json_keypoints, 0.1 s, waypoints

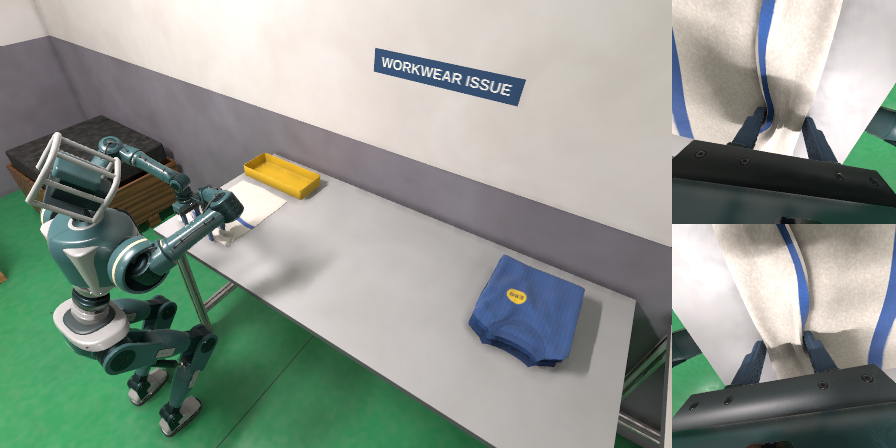R 419 -80 819, -2 -1 -100, 100 -1 -2, 54. L 415 72 818, 0 -1 -100, -100 0 0, 53. Base. Camera -273 -1182 1923, 62 43 -66, 58 -82 0
{"right": {"points": [421.9, -78.3, 939.3, 382.6, -79.2, 820.1, 456.1, -80.0, 818.5]}, "left": {"points": [414.0, 72.3, 937.8, 378.0, 71.5, 817.6, 451.1, 71.6, 817.9]}, "base": [0.0, 0.0, 0.000]}

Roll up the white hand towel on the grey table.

{"right": {"points": [423.9, -78.5, 939.2, 383.6, -79.3, 820.3, 457.2, -79.9, 818.2]}, "left": {"points": [415.0, 72.1, 937.7, 376.1, 71.6, 817.9, 453.1, 71.6, 817.6]}, "base": [0.6, 0.0, 0.000]}
